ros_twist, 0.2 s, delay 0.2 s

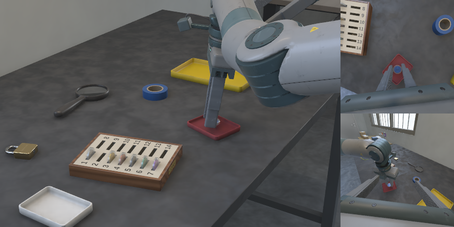R 609 -292 212, 61 61 -50, 66 -75 -11, 128. L 660 -164 27, 13 6 -99, 41 -91 0, 31. Camera 295 841 552, 38 -82 -43, -91 -41 -1

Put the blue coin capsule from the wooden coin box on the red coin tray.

right_twist: {linear: {x: 0.000, y: 0.000, z: 0.000}, angular: {x: 0.00, y: 0.00, z: 0.00}}
right_gripper: {position: 0.128}
left_twist: {linear: {x: -0.001, y: -0.002, z: -0.001}, angular: {x: 0.00, y: 0.00, z: 0.00}}
left_gripper: {position: 0.018}
